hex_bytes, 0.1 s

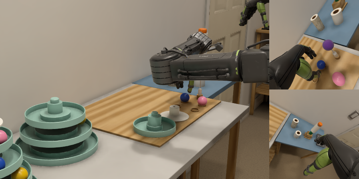R 495 249 1674, 0 100 0, -64 0 76, 96, tips 15 -12 123, 21 106 124, 4 106 125, -13 107 122, -28 104 102. L 199 472 1509, 0 100 -1, 47 -1 -88, 49, tips 15 -15 124, 23 -80 125, 6 -79 125, -10 -40 66, -22 -39 60. Base. Camera 543, 0 30 95, 100 -1 0

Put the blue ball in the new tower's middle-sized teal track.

8008008008008008000008008008008008008008008008008008008008008008008097FC8348008008007D0800800800800800800800800800800800800800800800800800800
